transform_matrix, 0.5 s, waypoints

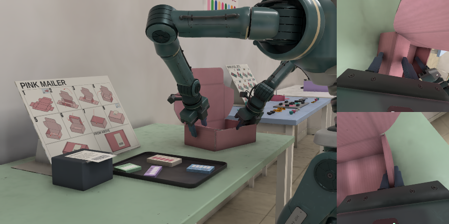R 457 -120 28, 58 -2 -82, -1 -100 1, 9. L 465 101 71, 29 -54 -79, -2 -83 56, 52. Base. Camera -504 1108 326, 74 -66 -14, -66 -75 -1
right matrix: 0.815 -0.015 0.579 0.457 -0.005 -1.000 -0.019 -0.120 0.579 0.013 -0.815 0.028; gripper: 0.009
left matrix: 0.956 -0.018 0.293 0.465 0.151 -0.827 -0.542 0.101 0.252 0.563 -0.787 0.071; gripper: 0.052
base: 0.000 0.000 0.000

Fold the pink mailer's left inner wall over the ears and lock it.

right matrix: 0.803 -0.024 0.596 0.455 -0.001 -0.999 -0.038 -0.121 0.597 0.030 -0.802 0.016; gripper: 0.000
left matrix: 0.892 -0.018 0.452 0.464 0.040 -0.992 -0.117 0.091 0.451 0.123 -0.884 0.061; gripper: 0.044
